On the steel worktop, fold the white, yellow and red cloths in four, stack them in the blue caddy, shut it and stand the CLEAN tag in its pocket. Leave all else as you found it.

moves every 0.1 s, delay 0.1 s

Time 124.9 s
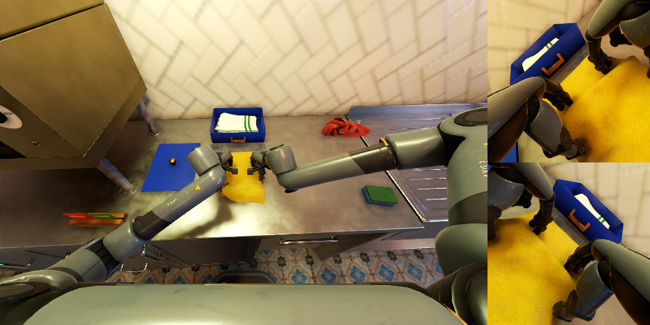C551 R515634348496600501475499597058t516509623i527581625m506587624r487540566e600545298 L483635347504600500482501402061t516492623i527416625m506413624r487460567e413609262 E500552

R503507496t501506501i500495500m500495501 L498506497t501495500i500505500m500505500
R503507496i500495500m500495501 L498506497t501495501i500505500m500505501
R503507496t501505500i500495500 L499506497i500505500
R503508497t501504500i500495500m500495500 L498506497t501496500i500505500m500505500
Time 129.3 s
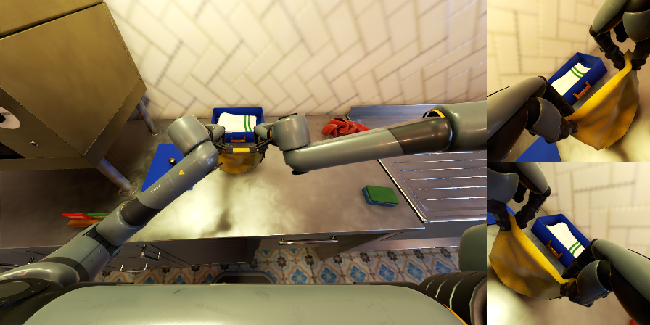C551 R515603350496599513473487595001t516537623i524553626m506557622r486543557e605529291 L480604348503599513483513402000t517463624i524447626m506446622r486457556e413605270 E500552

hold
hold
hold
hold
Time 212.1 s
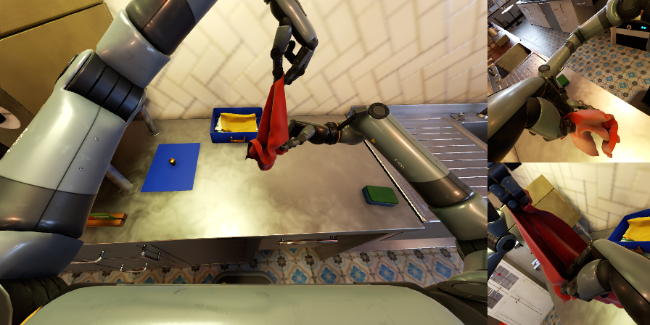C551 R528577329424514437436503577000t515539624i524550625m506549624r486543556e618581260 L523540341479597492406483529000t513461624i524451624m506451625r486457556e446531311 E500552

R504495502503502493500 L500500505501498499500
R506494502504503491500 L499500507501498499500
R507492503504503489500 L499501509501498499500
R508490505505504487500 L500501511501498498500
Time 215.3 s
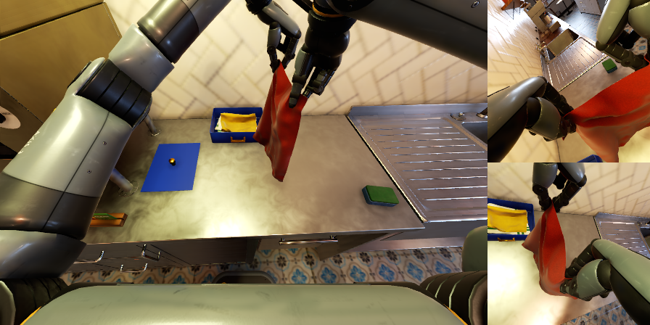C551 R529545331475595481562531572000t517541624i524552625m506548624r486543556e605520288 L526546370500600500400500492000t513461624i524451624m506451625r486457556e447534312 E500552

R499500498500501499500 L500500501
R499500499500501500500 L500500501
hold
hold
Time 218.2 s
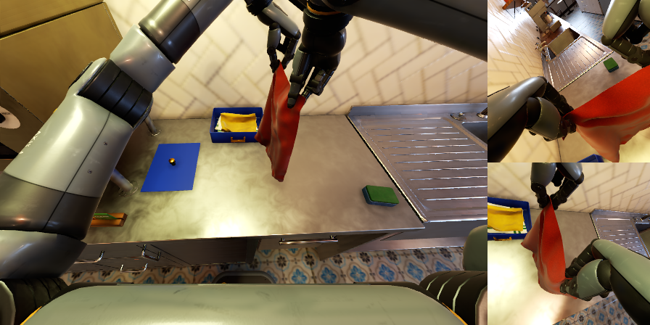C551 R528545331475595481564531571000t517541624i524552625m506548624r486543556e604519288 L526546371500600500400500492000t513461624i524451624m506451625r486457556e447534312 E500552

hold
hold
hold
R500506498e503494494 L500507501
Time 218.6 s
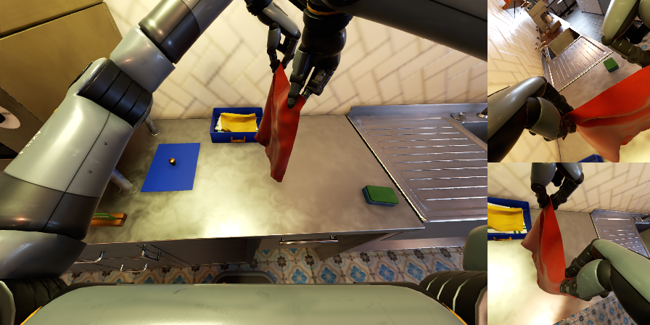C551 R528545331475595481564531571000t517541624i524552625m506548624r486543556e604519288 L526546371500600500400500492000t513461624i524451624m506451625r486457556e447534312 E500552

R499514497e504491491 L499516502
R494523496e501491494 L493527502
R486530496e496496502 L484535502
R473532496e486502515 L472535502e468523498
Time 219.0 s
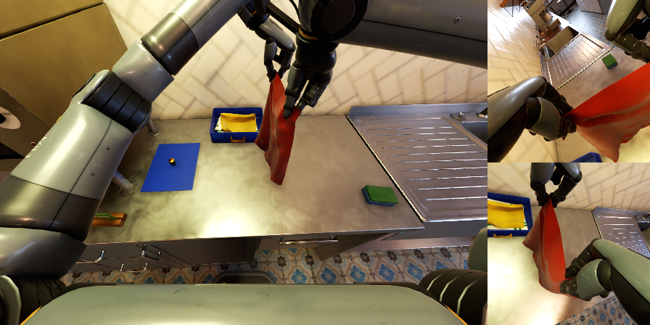C551 R526553329475595481564531571000t517541624i524552625m506548624r486543556e605516285 L524555372500600500400500492000t513461624i524451624m506451625r486457556e444538312 E500552

R462531497e477506525 L462532500
R458531498e472508528 L458531499
R458533497e469509527 L458534498
R461535497 L461535497
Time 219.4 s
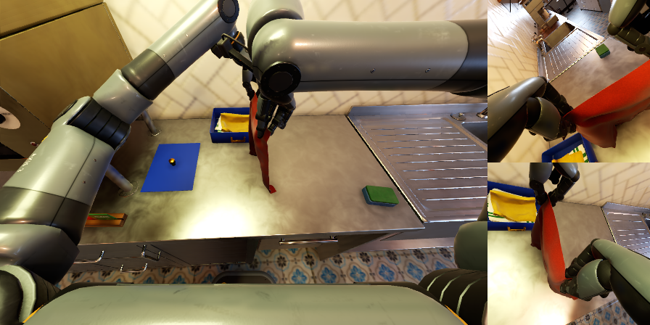C551 R511567328476595480564531571000t517541624i524552625m506548624r486543556e596518294 L508570372500600500400500492000t513461624i524451624m506451625r486457556e430548310 E500552

R464537497 L463537497
R465538498 L464539498
R465539498 L465540498
R467540498 L467539499
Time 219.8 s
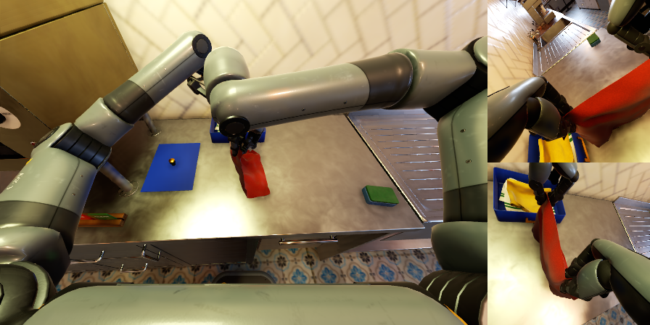C551 R494583327476595480564531571000t517541624i524552625m506548624r486543556e582524305 L491586371500600500400500492000t513461624i524451624m506451625r486457556e416559304 E500552

R473539498501500502500 L472538499499500502500
R489536499500500505500 L489535499499500507500
R508533500500500508500 L508532500500500511500
R526531501500500511500 L526529501500500515500
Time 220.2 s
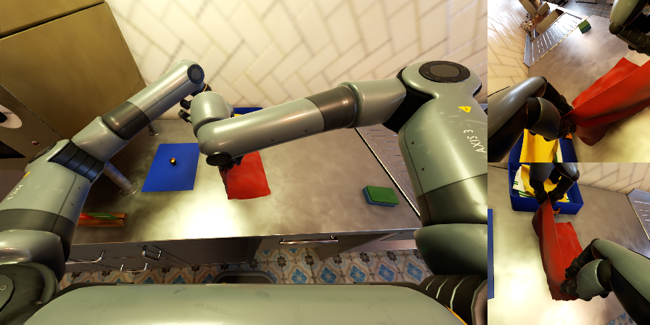C551 R486600327472594480562534571000t517541624i524552625m506548624r486543556e574533310 L484603370494600499401494492000t513461624i524451624m506451625r486457556e412565299 E500552

R536530501500500512500 L535528502499500518500e536495518
R535528502499501512500 L535526502499500518500e541493518
R529526501499501512500 L528524501500500517500e540495514
R519520500500500509500 L518518501500500512500
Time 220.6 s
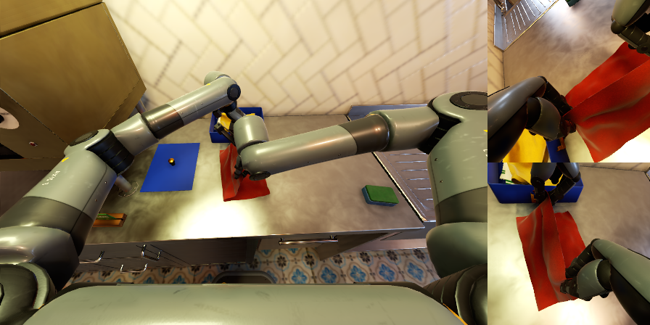C551 R498613328456587479556545570000t517541624i524552625m506548624r486543556e590542304 L495615371469595498405469492000t513461624i524451624m506451625r486457556e424564306 E500552

R511513499500500505500 L511512501500500507500
R504506500 L504505500501499504500
hold
R500500500
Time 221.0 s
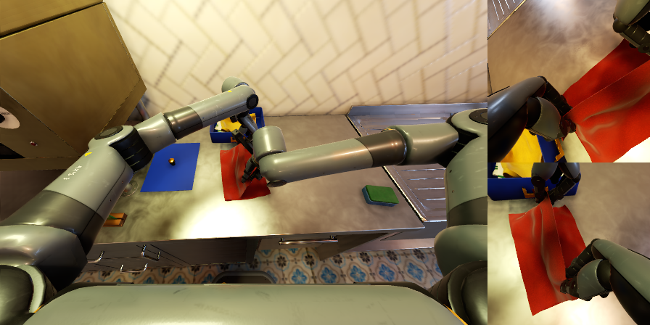C551 R503618328450584479553548570000t517541624i524552625m506548624r486543556e599546298 L499619371459591498409459491000t514461624i524450624m506451625r486457556e435563309 E500552

L500500500500501499500
hold
L501500500500500500500
hold
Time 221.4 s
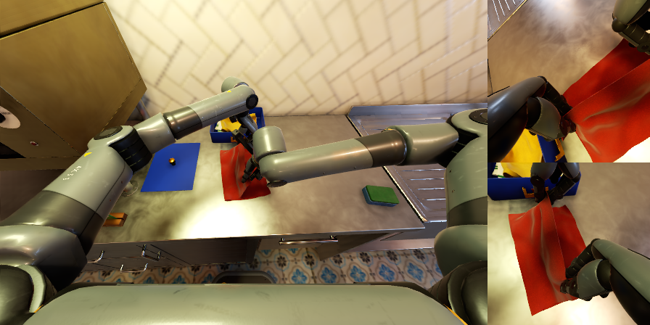C551 R503618328450584479553548570000t517541624i524552625m506548624r486543556e599545298 L499619371460591498409460492000t514461624i524450624m506451625r486457556e435563309 E500552

hold
R510505501500498502500 L506505501500498503500
R519511503500496503500 L513510503500496506500
R524513504500496504500 L517512504499496507500
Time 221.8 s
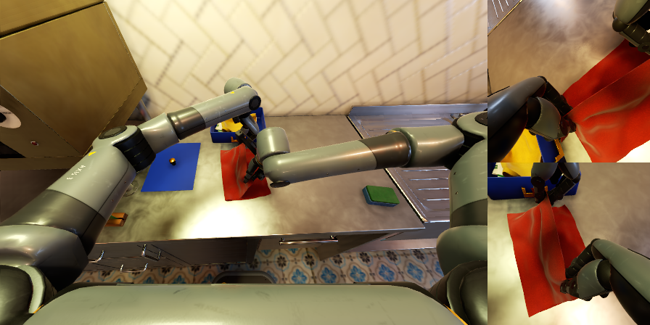C551 R506619328450584478551549571000t517541624i524552625m506548624r486543556e602546297 L501621371457590497410457490000t514460624i524450624m506451625r486457556e438563309 E500552

R524513504500496504500 L517512504499496506500
R521513503499497503500 L515513503500497505500
R517514503499498502500 L512513503500497504500
R513515502500498501500 L511514502501498503500
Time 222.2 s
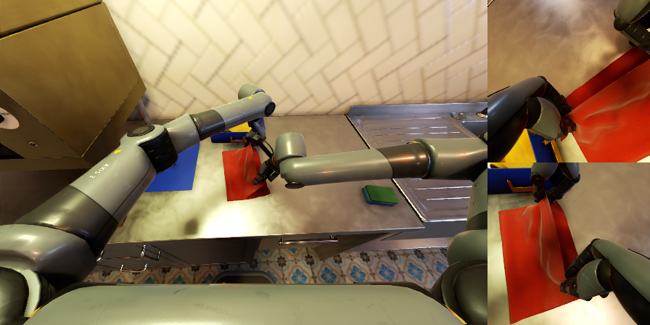C551 R516626330447581474544552573000t517541624i524552625m506548624r486543556e610547288 L508627373449585492416448486000t514460624i524450625m506451625r486457556e453563310 E500552

R511514500 L510514501
R507508500 L506509500
hold
hold
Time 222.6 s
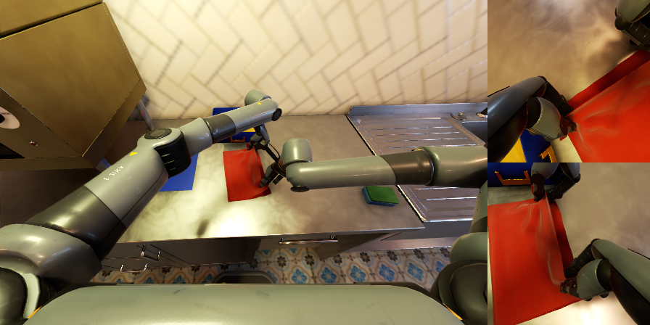C551 R519630330447580474543552574000t517541624i524552625m506548624r486543556e611549286 L511631373447585493417447485000t514460624i524450625m506451625r486457556e458564309 E500552

L499500500
hold
R500500500
L501500500
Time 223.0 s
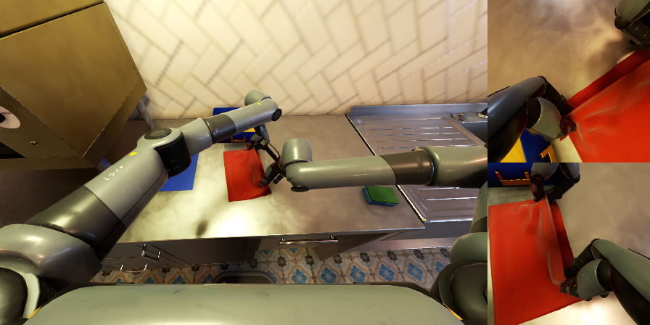C551 R519630330447581474543552574000t517541624i524552625m506548624r486543556e612549286 L511631373448585493416447485000t514460624i524450625m506451625r486457556e458564309 E500552

L501500500
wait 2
Rt505532484m500487492 Lt507469485m500516490
Rt503522490i499487495m500494495r500499502 Lt505478490i499509496m500509494r500501502
Rt501503497i500502499m500507499r500499505 Lt503497497i501492501m500495498r500501505
Rt500489499i501512499m500515500r500498509 L500500500t503510500i501492499m500485500r500503507
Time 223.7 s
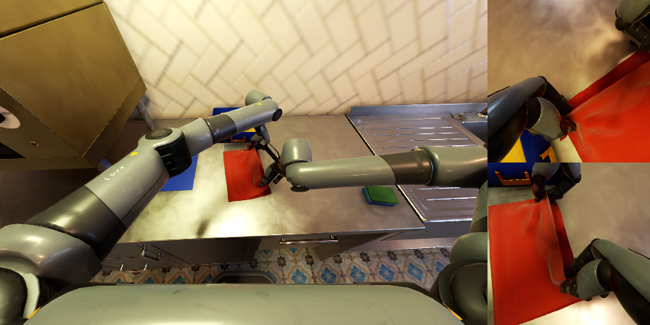C551 R519630330447581474543552574000t517541624i524552625m506549624r486542557e612549286 L511631373448585493416447485000t514460623i524450625m506451625r486458557e459564309 E500552

Rt500487500i501513499m500515501r500499508 Lt502512501i501486500m500485500r500502507
Rt500487501i501512499m500512501 Lt500513501m500488500r500501505
Rt500494501i500504500m500504501r500500502 Lt500505501i501493501m500496500r500500503
Rt500499500 Lt500501500i500499500
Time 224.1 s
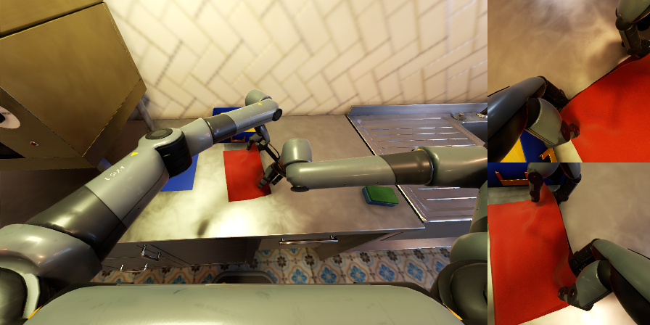C551 R519630330447581474543552574021t517529624i525566624m506566624r487541566e612549286 L511631373448585493416447485020t517472623i525435625m506434624r487460566e459564309 E500552

R501498500t500498500i500501500m500501500 L501498500t500502500i500498500m500499500
R506488500t500495500i500505500m500505500 L506488501t500506500i501495500m500495500
R512478500500499500500 L511478501500499500500
R513476501502497498500 L509475499500497498500
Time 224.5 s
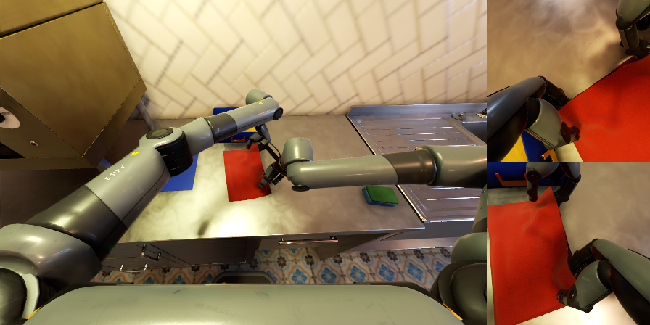C551 R520628330447581474543552574025t517526624i525568624m506568625r487540566e613547285 L512629373448585493416447485025t517474624i525432625m506432624r487460566e460563308 E500552

R511480503503494496500 L502479497501495497500t500501500
R506485506504491494500t500493500i501506500m500506500 L494485497502492495500t500506500i501494500m500494500
R503490509505488492500t500488500i501511500m500511500 L488489496502490493500t500511500i501489500m500489500e463502503
R502493510506487490500t500484500i501516500m500516500 L484491495503488493500t500516500i501485500m500485500e459503501
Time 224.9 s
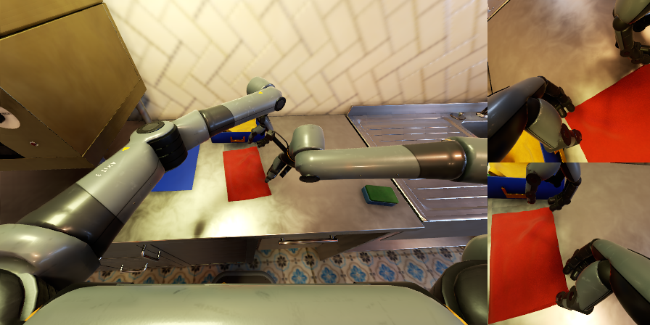C551 R525619332453584474539546580034t517522624i526572625m506572625r487540566e614541282 L514620373452587491416451477034t517478624i526428625m506428625r487460566e454561310 E500552

R503493509507487490500t500483500i502517500m500517500 L484492493503488493500t500517500i502483500m500483500
R504493508507486490500t500486500i501513500m500513500 L485492492502488492500t500514500i501486500m500486500
R504493509507486490500 L484491492502488492500
R503494509507486490500e496494505 L483492493503487493500
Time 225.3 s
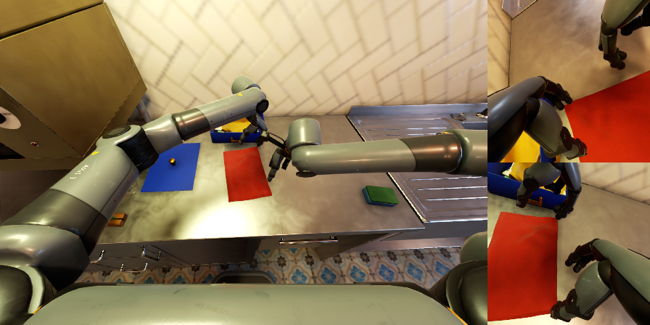C551 R527616336472593475528533590073t517502624i528592625m506592625r487540566e613540285 L508617370465593487416463460073t517498624i528408625m506408625r487460566e437564309 E500552

R502494509507486491500i500501500e494494505 L484493493503487493500
R502495509507487491500 L484494492502488493500
R501496508506488492500 L485494492503487493500
R499497508506488495500 L487497490503486494500
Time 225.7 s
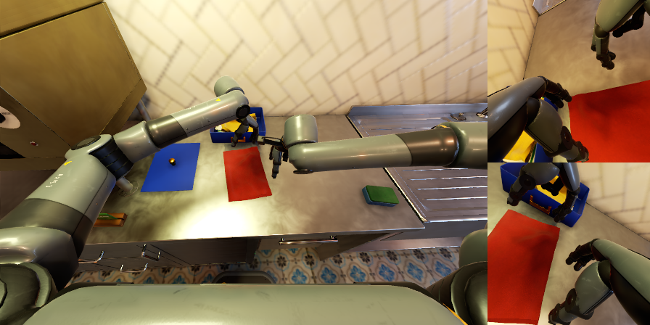C551 R529613341493598482510518598079t517498624i528595625m506594625r487540566e610537287 L500613366479597486423475441080t517501624i528405625m506405625r487460566e419568303 E500552

R496498508505489497500 L488499489503485495500
R494501508504490499500 L489502488503484496500
R492503508504490500500 L490504488504483497500
R491503508503491501500 L491506487504483498500
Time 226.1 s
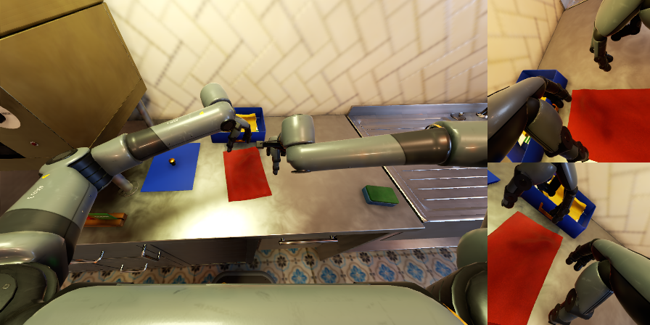C551 R527613345499599489494511599080t517498624i528595625m506594625r487540566e609538288 L495613362490599488438484423080t517501624i528405625m506405625r487460566e410572297 E500552

R491503508503491502500 L491506486504483498500
R491503508503491502500 L491505486504483497500e487508487
R491503508503491502500 L491505486504483497500e489508487
R491503508503491502500 L491506487503483497500e492510487
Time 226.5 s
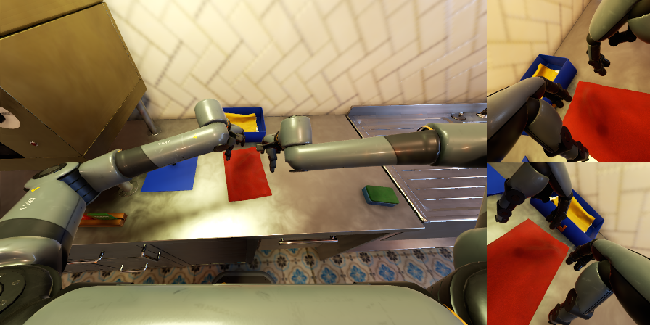C551 R524614348499600493482507598079t517498624i528595625m506594625r487540566e609540289 L492614357496600492457491410080t517501624i528405625m506405625r487460566e405575292 E500552

R491503508503492502500 L491507487503483497500e494511488
R492506507503492501500 L493509488503484498500e495511489
R493510507503493501500 L494512490503487498500
R495517505502496501500 L496518493502491499500
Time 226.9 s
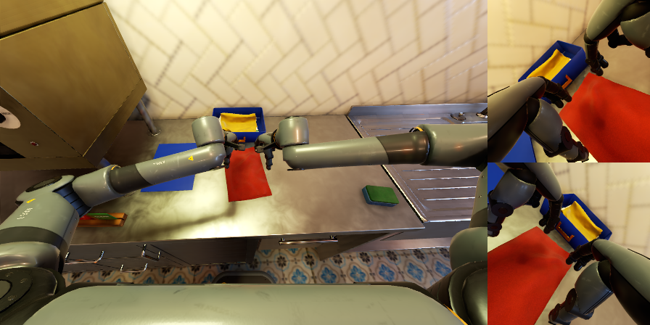C551 R520616352498600497469503595079t517498624i528595625m506594625r487540566e607542291 L488618351502600497482498402080t517501624i528405625m506405625r487460566e402580286 E500552

R497522502501498501500 L497522495501495500500
R499515501 L499515498
Re499500501
L500501500500500500500
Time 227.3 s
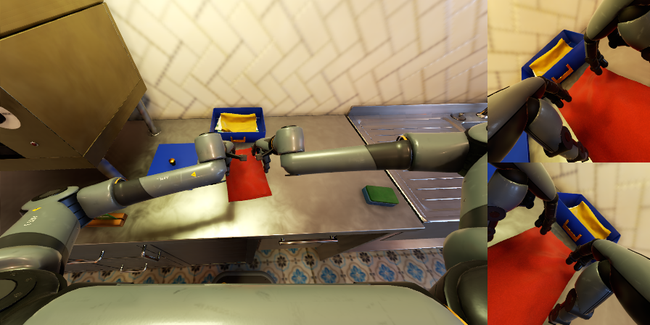C551 R518624353497600498464501593079t517498624i528595625m506594625r487540566e606547292 L487625349503600500491500400080t517501624i528405625m506405625r487460566e402584283 E500552

hold
hold
hold
L499499500
hold
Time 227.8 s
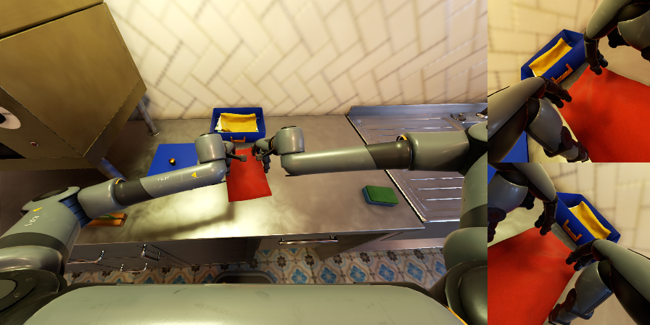C551 R518624353497600498465500594079t517498624i528595625m506594625r487540566e606546292 L487625349503600500491500400080t517501624i528405625m506405625r487460566e402584283 E500552

L499500500
hold
R500500501
hold
R498507500 L501507500500499500500
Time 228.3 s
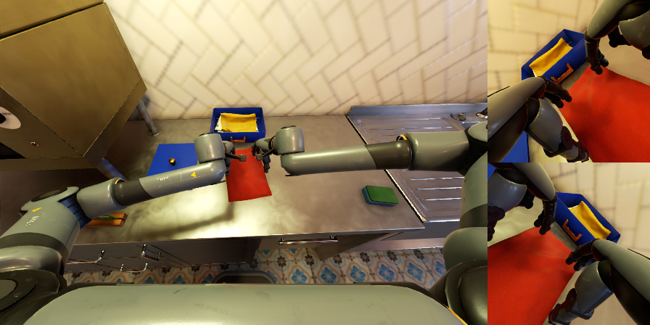C551 R518624353497600498465500594079t517498624i528595625m506594625r487540566e606546293 L487625349503600500491500400080t517501624i528405625m506405625r487460566e401584283 E500552

R495519500 L502519500
R494526500500501500500 L503526500500499500500
R496526500 L502525501
R498519499t500504500i500495500m500496500 L501519499t500496500i500503500m500505500
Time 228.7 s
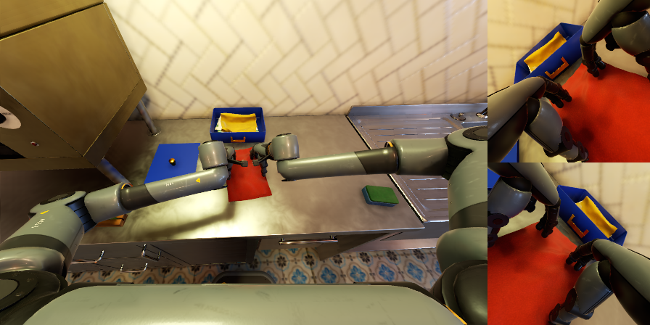C551 R516632353497600498465501594079t517498624i528595625m506594625r487540566e604551294 L488633349503600499492500400080t517501624i528405625m506405625r487460566e403587282 E500552

R500508497 L500508497
R501507495i500495500m500495500 L500506496m500506501
R502507497t500503500i500495500 L499506497499499500500t501496500i500503500
R502506497t500503500i500495500m500495501 L499506497t501496500m500505500
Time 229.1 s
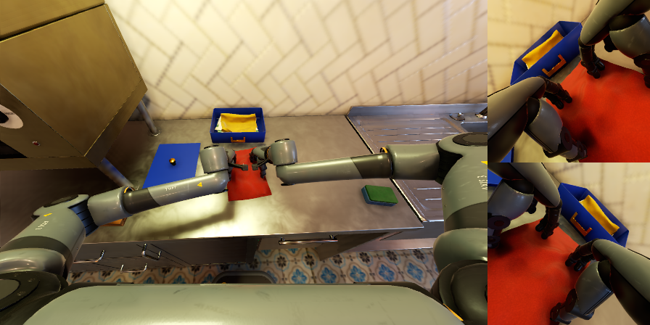C551 R516634354497600500465499594072t516502624i527589625m506592624r487540566e603554295 L488635349503600501492501400073t516498624i528408625m506408624r487460566e404589281 E500552

R503506496t500504500i500495500m500495501 L499506497i500503500m500505500
R503506496i500495500m500495501 L500506496t501496500i500503499m500505500
R503506496t500504500i500495500m500495501 L500506496t500495500m500505500e497499499
R503506496t500504500i500495500m500495500 L499506496499500500500t500495500i500504500m500505500
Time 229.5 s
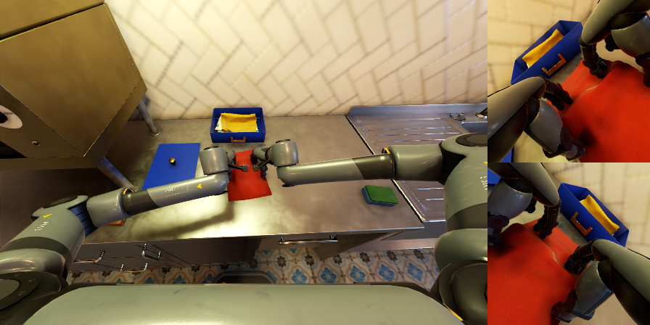C551 R517634352496600500465499594062t516507624i527582625m506588624r487540566e604554294 L488635348503600501493501400064t516493623i527413624m506413624r487460566e403589281 E500552

R503507496i500495500m500495500 L499506497t501495500i499506500m500505500
R503507496t501504500i500495500m500495500 L499506497t501495500m500505500
R503506496t501504500i500495500m500495501 L499506497t501495500i500505500m500505501
R503506496t501504500i500495500m500495501e500499500 L499506497t501495500i500505500m500504501
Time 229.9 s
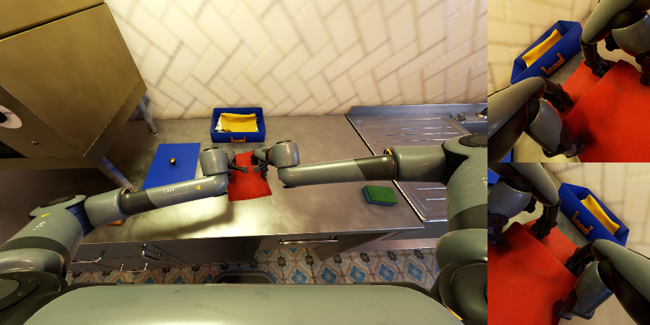C551 R517634351497600500465499594053t516511624i526577625m506584624r487540566e605554293 L488635347504600500492501400055t516489623i527418625m506418624r487460566e403588281 E500552

R503506497t500504500i500495500m500495501 L499506496i500505500m500504500
R503507497t500504500i500495500m500495500 L498507496t501496500i500505500m500505500
R504507496t500504500i499495500m500495500 L498507497t501496500i500505500
R504506496t501504500i499495500m500495500 L498506497t501496500i500505500m500504500
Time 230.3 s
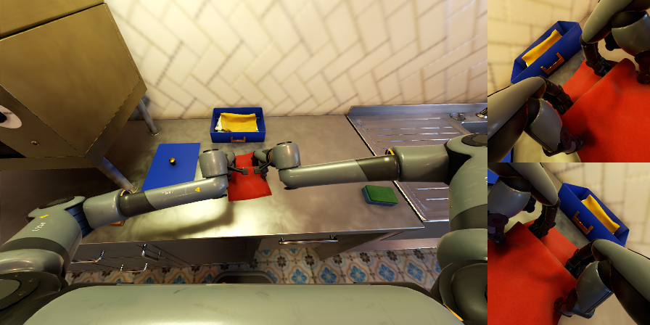C551 R517634350496600500465499594044t516515623i526571625m506580624r487540566e605553293 L488635345504600501492501400045t516484623i526423625m506422624r487460566e402589280 E500552

R504506497t501504500i499494500 L498506497i500505500m500504501
R504506497t501504500i499494499m500496500 L498506497t501497501i500505500m500504501
R504506497t501504500i499494499m500496500 L498506496i500505500m500504501
R504506497t500504501i499494500m500496501 L498507496t500497501i500505500m500505500
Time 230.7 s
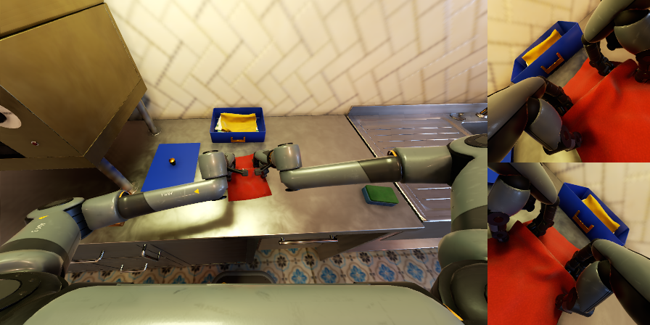C551 R518634348496600499465499594033t516520623i525565624m506577624r487540566e606553292 L488635344504600501492501400036t516480623i526428625m506426625r487460566e402589279 E500552

R504506497t500503500m500496500 L498507496t500497500i500505500m500505500
R504506497t500504500i500496500m500496500 L498507496t500496500i499505500m500505500
R503507497t500504500i499494500m500496500 L498507497t500497500i499505500m500505500
R504506497m500496501 L498507497t500498500i499506500m500505500
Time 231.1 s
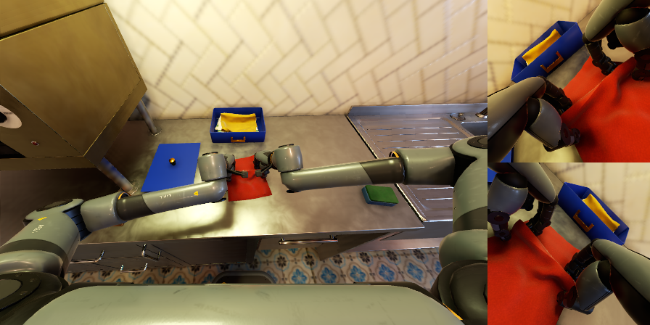C551 R518634347496600499465499594024t516526623i525560625m506573624r487540566e607553292 L488635342504600501492501400025t516474623i525434625m506431624r487460566e401589279 E500552

R504506497t501504501i499494500m500496501 L498507497t501497500i499506499m500505500
R504506497t501504500i499493499m500496500 L497507497i499507499m500505500
R504507497t501504500i499492499m500495500 L497507496t500498500m500505500
R504507497t500505500i499493498m500495500 L497507496t500498500i500504500m500504500
